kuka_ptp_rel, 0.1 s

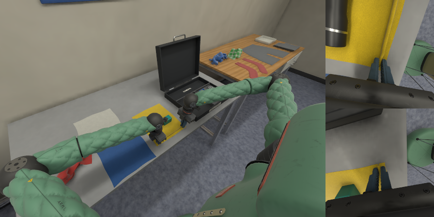R joints 95 72 -108 131 -95 72 -30, 560 -316 14, 0 13 -99, -100 1 0, 7. L joints 87 23 -99 120 -99 74 7, 564 -104 14, 0 -14 -99, -100 1 0, 7. Torso joints 597. Base. Camera 182 222 772, 54 -49 -69, -65 -76 4

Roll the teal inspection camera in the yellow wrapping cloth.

R: PTP_REL {A1 -0.02, A2 -0.07, A3 0.03, A4 -0.10, A5 0.03, A6 0.00, A7 -0.03}
L: PTP_REL {A1 -0.01, A2 -0.01, A3 0.01, A4 -0.14, A5 0.04, A6 -0.01, A7 -0.13}
L: GRIP(7.9)
